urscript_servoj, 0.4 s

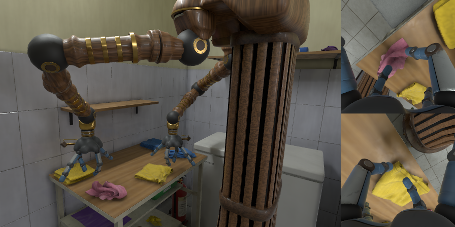R joints 39 69 -132 124 47 -70 3, 385 -88 76, 0 1 -100, -13 99 1, 42, tips 0 -31 179, 146 0 158, 0 31 179, -146 0 158. L joints 58 87 -127 106 -105 56 61, 577 355 128, 0 0 -100, 99 12 0, 55, tips 0 37 179, 146 0 157, 0 -37 179, -143 0 161. Torso joints 525. Base. Camera -284 890 592, 57 -81 -17, -82 -58 3
servoj([0.6788, 1.2130, -2.2991, 2.1595, 0.8261, -1.2275, 0.0449]) # right
rq_move(200) # right
set_thumb([0.000, -0.031, 0.179]) # right
set_index([0.146, 0.000, 0.158]) # right
set_middle([0.000, 0.031, 0.179]) # right
set_ring([-0.146, 0.000, 0.158]) # right
servoj([1.0129, 1.5209, -2.2189, 1.8562, -1.8384, 0.9689, 1.0649]) # left
rq_move(184) # left
set_thumb([0.000, 0.037, 0.179]) # left
set_index([0.146, 0.000, 0.157]) # left
set_middle([0.000, -0.037, 0.179]) # left
set_ring([-0.143, 0.000, 0.161]) # left
set_torso([0.525])
set_base([0.000, 0.000, 0.0000])

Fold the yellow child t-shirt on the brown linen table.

servoj([0.7123, 1.1671, -2.3302, 2.0768, 0.7939, -1.1272, 0.0028]) # right
rq_move(183) # left
set_index([0.146, 0.000, 0.158]) # left
set_ring([-0.146, 0.000, 0.157]) # left
